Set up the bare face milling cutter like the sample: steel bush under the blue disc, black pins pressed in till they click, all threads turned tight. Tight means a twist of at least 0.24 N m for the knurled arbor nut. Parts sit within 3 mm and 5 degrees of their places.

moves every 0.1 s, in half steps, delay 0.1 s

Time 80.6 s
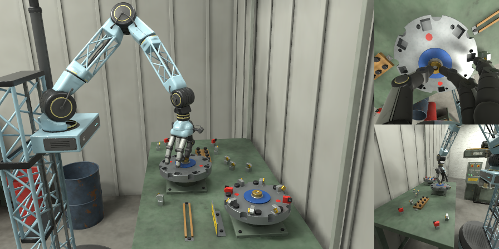C517 R493643592500600500430500429011t500481676i530595676m500516679r470594676e429488638

R500504502500566500500
R500504502500540502500
hold
hold
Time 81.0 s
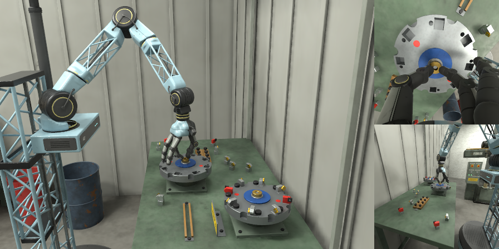C517 R493643592500600500411500455011t500481676i530595676m500516679r470594676e428491643

hold
R500500502t500518492i500505497m500471485r500506498
R500498500t500508496i500517491m500487493r500519490
R500496500t500498499i500524485m500502498r500523487
Rt500496500i500520487m500505499r500519488
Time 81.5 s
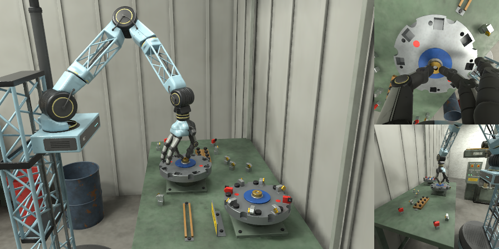C517 R493643592500600500411500455011t500481676i530601673m500516679r470601673e428491643

R500496500502496500500t500496500i500515489m500506499r500513490
R500498500500478500500i500509493m500504500r500508493
R502500498500454498500t500499500
R502500498500430498500e500482468
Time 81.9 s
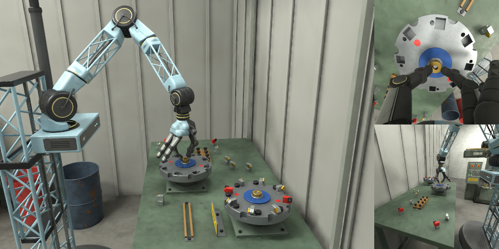C517 R493642592500600500417500445020t500477676i530624657m500521678r470621660e428489640

R501500496500412500500
R502500498498404500500r500503497
R502500498498402500500
R502500498500400500500r500503497
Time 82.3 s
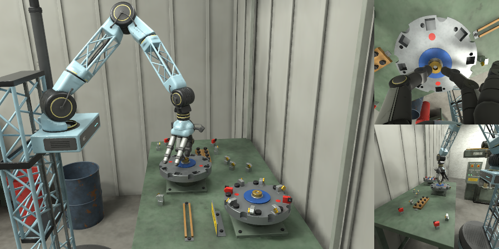C517 R494643592500600500460500408020t500477676i530625657m500521678r470622659e428486633

R502500498500400500500r500504496
R502500498500400500500
R502500500500398500500
R502500502500396500500
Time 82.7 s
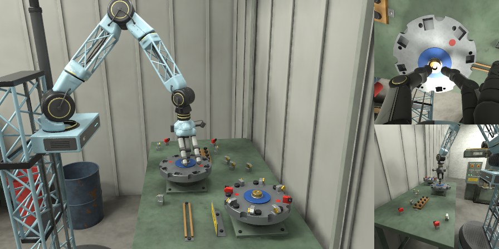C517 R495643591500600500534500406020t500477676i530625657m500521678r470622659e429481621

R504500501500396500500
R502500502500396500500
R502498502500396500500
R502498502500396502500
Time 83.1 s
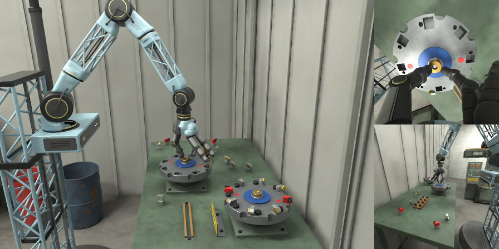C517 R495643592500600500591500458020t500477676i530625657m500521678r470622659e429479610

R500500502500394502500
R500502502500392500500e500496456
R498500502502390500500
R497498504502390502500
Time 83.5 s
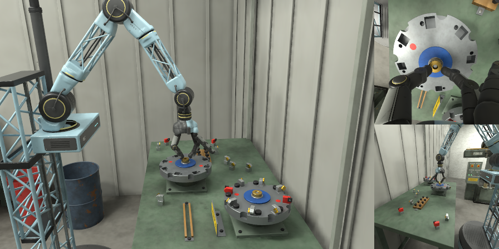C517 R495642593500600500588500547020t500477676i530625657m500521678r470622659e429477597

R500498502500390502500
R498500502500390500500
R496500501500390500500
R496500499502392500500
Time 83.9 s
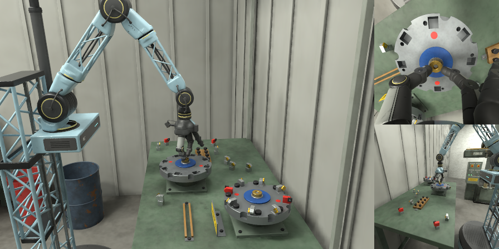C517 R495642594500600500534500594020t500477676i530625657m500521678r470622659e429477590

R498500500502394502500
R498500500500394502500
R498500500500396500500
R496500499502396500500e500506456
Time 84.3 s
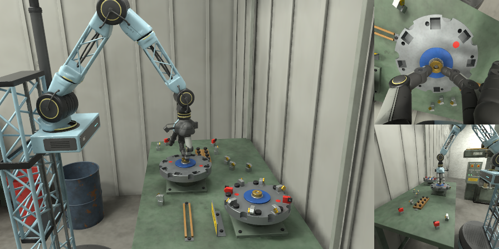C517 R495642594500600500446500584020t500477676i530625657m500521678r470622659e429478576

R496502497502396502500
R498502500500396502500
R498500500500410502500
R498500500500432500500t500501500r500503497
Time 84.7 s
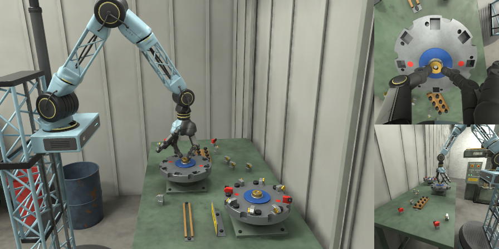C517 R494642594500600500405500530020t500477676i530625657m500521678r470622659e429480568

R500504500500460500500t500504500m500497500
R500506500t500505500m500496500
R500506500502498500500t500505500m500496500
Rt500505500m500496500
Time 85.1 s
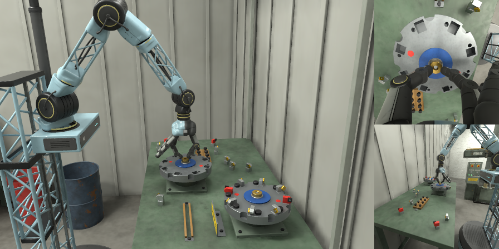C517 R494642594500600500400500497016t500480676i530625657m500519678r470621660e430481564

Rt500505500m500501500
Rt500506500
Rt500506500
R496504499500518502500t500506500
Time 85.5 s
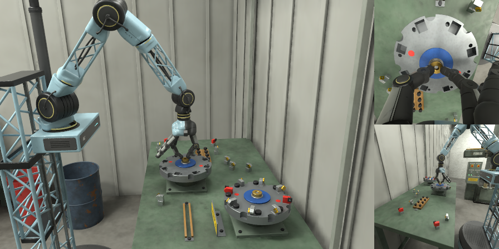C517 R495642594501600500400501496012t500483676i530625657m500519678r470621660e429482563

R496504499500542502500t500502499m500499500
R496504501498568500500t500510495i500498502m500486495r500501499
R498506502498592500500t500517491i500494505m500475489r500498502
R498504502500606500500t500523489i500490508m500468485r500494505
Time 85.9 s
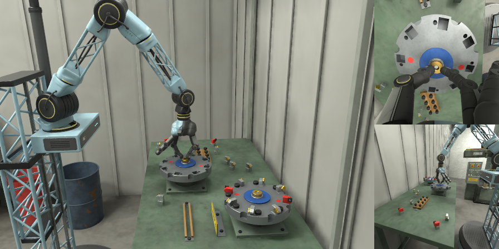C517 R495642594501600500409501541012t500484677i530623659m500518678r470620662e429480570

R500504502500608500500r500492506
R502504502500608500500i500492506r500492506
R502504500500608500500i500492505r500494504
R502504500500608500500i500492505r500494504e502496557
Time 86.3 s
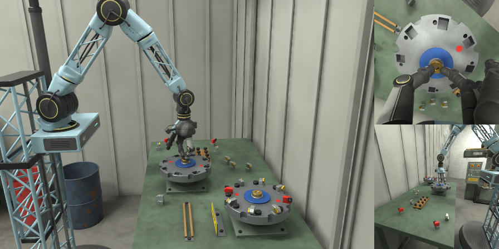C517 R495643594500600500457500590011t500484677i530614666m500518678r470612667e429478578

R504504501500610498500i500492505r500495503
R504504501498612498500i500492505r500494503
R504504501500614500500i500492505r500495503
R504504499500614500500i500492504r500495503
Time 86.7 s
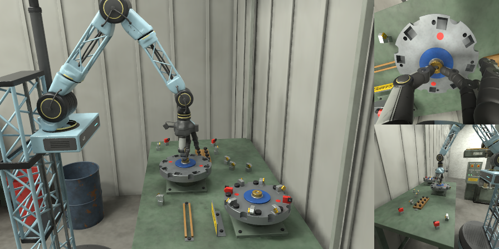C517 R495643594500600500536500593011t500484677i530604672m500518678r470605672e429477589

R504504499498614498500r500494503
R505504497498612498500r500497502
R505504497500612498500i500497501r500498501
R505504497500614498500r500498501e502508557
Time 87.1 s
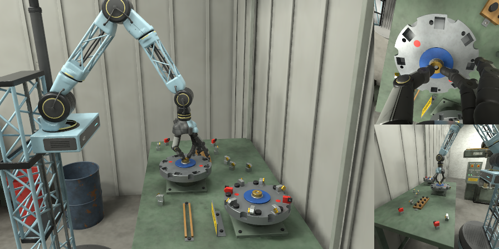C517 R495643593500600501597500526011t500483677i530596676m500518678r470600674e429478601

R505504495498614500500r500499500
R503504494498612500500
R503504494498610498500r500499500
R501504494498608498500r500497501
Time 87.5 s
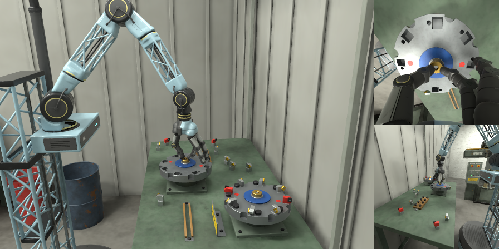C517 R495643593499600501589501455011t500483677i530595676m500518678r470599675e430479610

R501504494498608500500
R501504494498608500500
R499504494498606500500e502520561
R499504496498604500500
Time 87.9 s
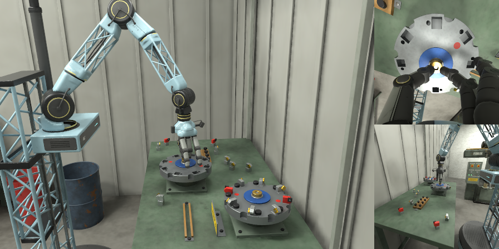C517 R494643592500600501521501402011t500483677i530595676m500518678r470596676e429483623

R499504496498604500500
R499504496498602500500
R498504498498602500500e500530561
R498504498498600500500
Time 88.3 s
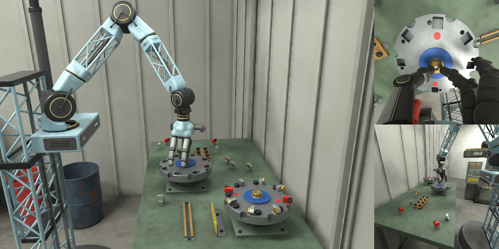C517 R494643592500600501457501410011t500483677i530595676m500517678r470596676e429486632

R498504498498590500500
R498504498500572502500
R498502498500548502500t500521490i500503499m500472486r500502499
R498498498500524500500t500511494i500514493m500484493r500513493
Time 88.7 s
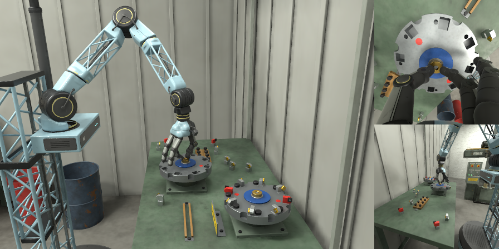C517 R493644592500600501414500450011t500483677i530595676m500518678r470596676e429491642

R498496498t500499498i500517491m500498498r500521487
Rt500494499i500520487m500503500r500524484
Rt500494499i500516489m500504500r500518487
Ri500513489
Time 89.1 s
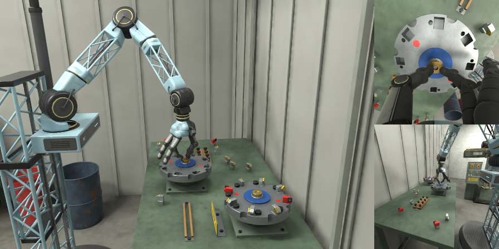C517 R493643592500600500411500455017t500479676i530617663m500519677r470621660e428491643

Rt500498500
R500500498498488500500
R500500498498466500500e501494490
R500500498500440500500
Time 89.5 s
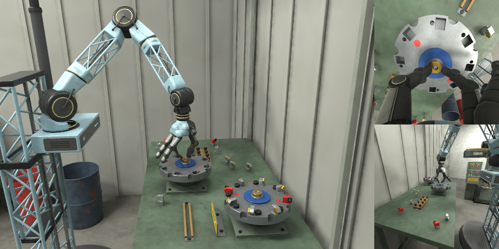C517 R493643592500600500414500449021t500477676i530624657m500521678r470625657e428491643

R502498498500420500500
R503498496500408500500
R502500498500402500500
R502500498500400500500
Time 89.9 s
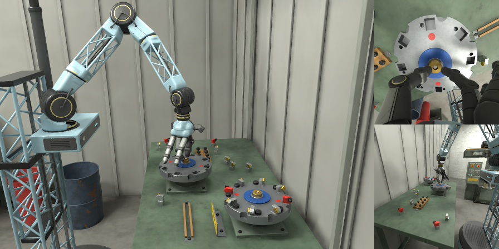C517 R494643591500600500460500408021t500477676i530624657m500521678r470625657e429487635

R502500498500400500500e500482454
R502500500500400500500
R502500502500398500500
R504498501500398500500
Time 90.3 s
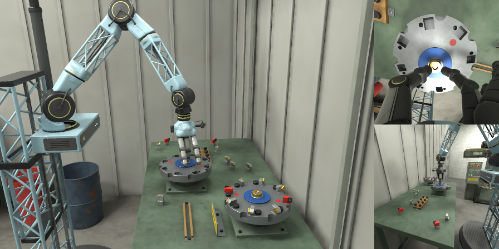C517 R495643592500600500535500406021t500477676i530624657m500521678r470625657e429483624

R502498500500396500500
R502500500500396500500
R502500502500396500500
R502500502500396500500
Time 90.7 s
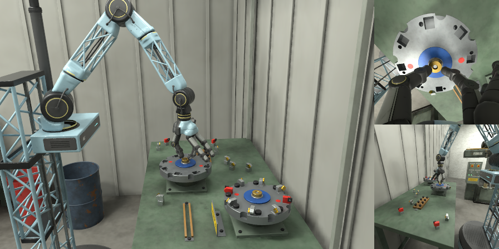C517 R495643592500600500591500459021t500477676i530624657m500521678r470625657e429479613

R502498502500394500500
R500500502500392502500
R500500502500392502500
R499500504500392502500
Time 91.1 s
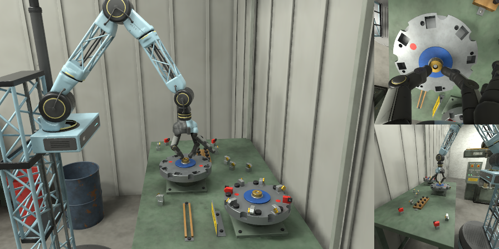C517 R495643593500600499593500538021t500477676i530624656m500521678r470625657e429478602

R497500504502390500500
R498500502502390500500e500498454
R498500500500390502500
R497500504500390502500
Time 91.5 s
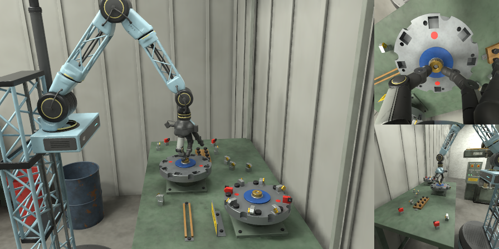C517 R495642594500600500534500594021t500477676i530624656m500521678r470625657e429477592

R496500501502392502500
R496500497502394502500
R496500497500396500500
R498500500500396500500
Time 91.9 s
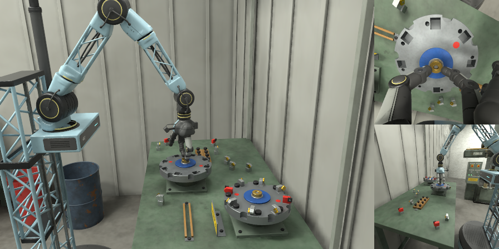C517 R495642594500600500454500589021t500477676i530624656m500521678r470625657e429478581

R496500499502396502500
R496500497502396502500
R498500498500402502500
R498500500500422502500
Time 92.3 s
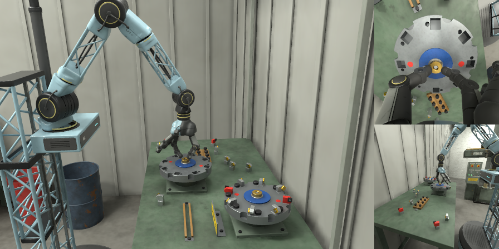C517 R494642594500600500405500530021t500477676i530624656m500521678r470625657e429480570

R500502500502446500500t500502500m500498500
R500506498502472500500t500504500m500496500
R498506500t500504500
R500504502t500504500m500496500
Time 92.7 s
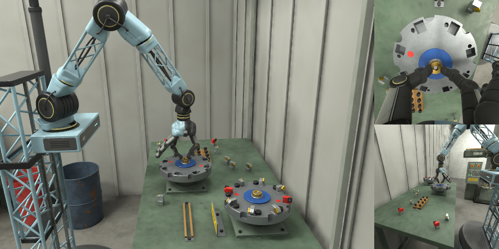C517 R494643594500600500400500496016t500479676i530624656m500519678r470625657e430482563

Rt500504500m500496500
Rt500504500m500501500
Rt500504500
R500504500500508500500t500501500m500497499
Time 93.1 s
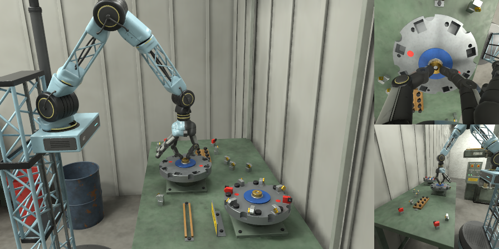C517 R494643594500600500400500496012t500482676i530624656m500517678r470625657e430482563

R498504502500528500500t500508497i500499502m500485495r500498502
R498504502498554500500t500515493i500496504m500473488r500494505
R500504502498582500500t500520490i500493506m500468484r500491508e501490551
R500504502500600500500i500491508r500492507
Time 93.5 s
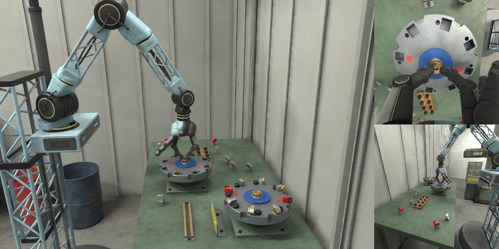C517 R494643594500600500403500524011t500482676i530622659m500517678r470621660e430481566

R502504500500606498500i500491507r500492506
R502504500500608498500i500494504r500492506
R502504500500608500500r500494504
R502504498498608500500i500496502e504496559
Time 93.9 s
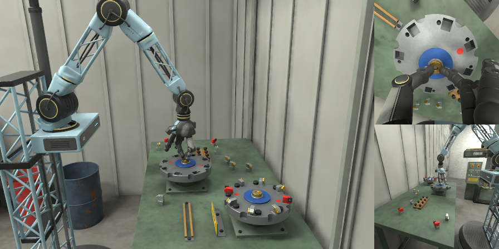C517 R494643594500600500448500586011t500482676i530610669m500517678r470609669e430479577

R502504498498610498500i500495503
R502504498498612498500i500493504r500502499
R503504496498612498500i500493504
R503504496498612500500
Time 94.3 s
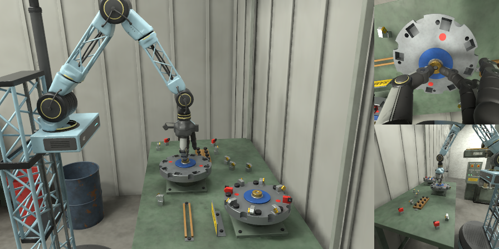C517 R495643594500600500536500593011t500482676i530603673m500517678r470605672e430478590

R503504496498614500500i500496502
R503504496498614498500e502506561
R501504496498612498500i500497501
R501504494498612500500
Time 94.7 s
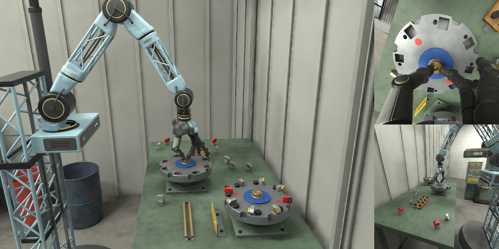C517 R495644593500600500594500535011t500482676i530599675m500517678r470607671e430478601

R501504494498614500500i500497501
R501504496498614500500i500497501
R499504496498610500500e502514561
R499504496498608500500
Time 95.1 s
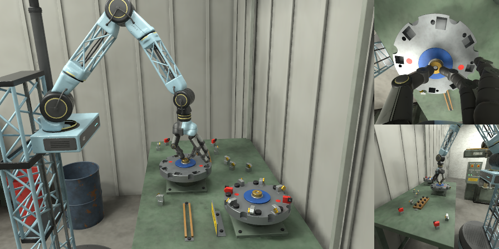C517 R495644593500600500593500464011t500482676i530596676m500517678r470607671e430479609

R499504496498608500500
R499504496500608500500
R498504498500606500500
R496504497498604500500e502522563
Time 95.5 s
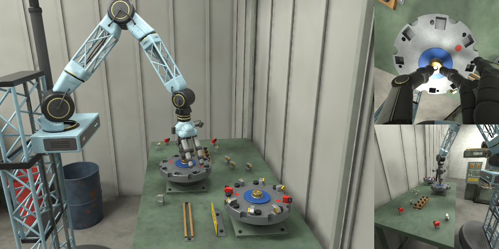C517 R495644592500600501539501408011t500482676i530595676m500516678r470607671e430482620

R496504499498602502500
R498504500500602502500
R498504500500602500500
R498504502500602500500e500530559
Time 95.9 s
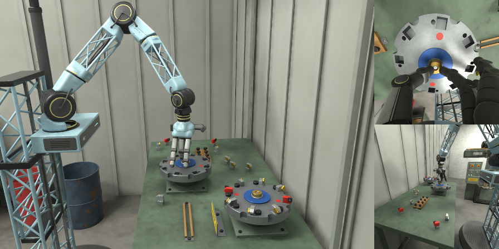C517 R494644592500600500465500406011t500482676i530595676m500516678r470607671e430486632

R498504502500596500500
R498504502500580500500
R498504502500562500500
R500500500500536500500t500515493i500507497m500477489r500505496
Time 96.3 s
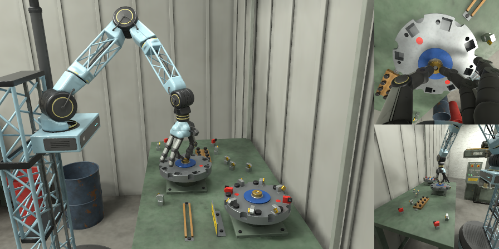C517 R493644592500600500414500450011t500481676i530595676m500516678r470607671e429492644

R500496500t500504498i500520489m500492497r500510493
Rt500497500i500522486m500503500r500517486
Rt500496500i500522484m500505500r500517487
R500496500t500495500m500506500
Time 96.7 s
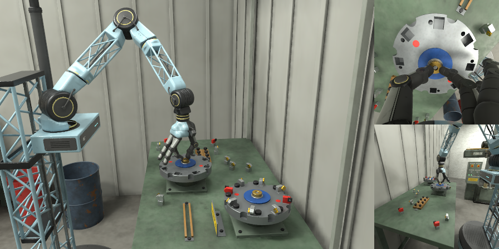C517 R493644592500600500411500455012t500481676i530614665m500516678r470616665e429493645

Rt500497500m500504500
R500500500500498500500m500501500
R500500498500478500500
R500498498500454500500
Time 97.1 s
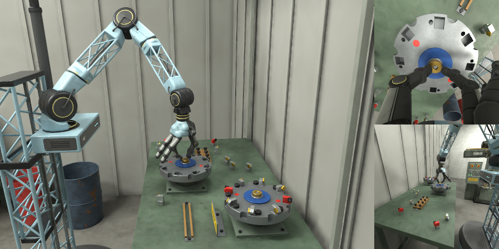C517 R493644592500600500412500452021t500477676i530624657m500521678r470624657e429492645

R503498496500428500500e502482468
R503500496500412500500
R502502498500404500500
R502500498500402500500
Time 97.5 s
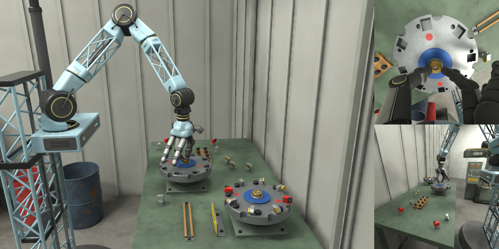C517 R494644592500600500452500412020t500477676i530624657m500521678r470625657e429488638

R502498498500400500500
R502498500500400500500
R502500500500400500500
R502500500500398500500
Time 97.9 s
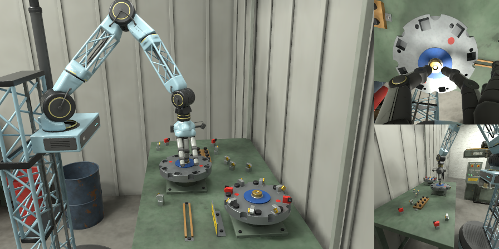C517 R494643592500600500525500403020t500477676i530624657m500521678r470625657e429483626

R502498500500396500500
R504498501500396500500
R502498500500396500500
R502500502500396502500
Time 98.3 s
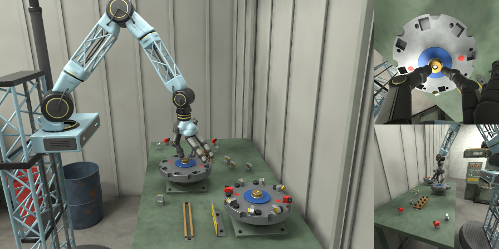C517 R495643592500600500587500450020t500477676i530624657m500521678r470625657e429480615

R501500504500396500500e500494458
R501500504502394500500
R498500502502392502500
R498500500500390502500
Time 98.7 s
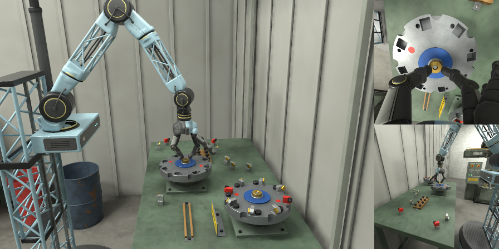C517 R495643593500600500596500528020t500477676i530624657m500521678r470625657e429478605

R500500502500390500500
R497500504502390500500
R498500502502392502500
R498500502500392502500
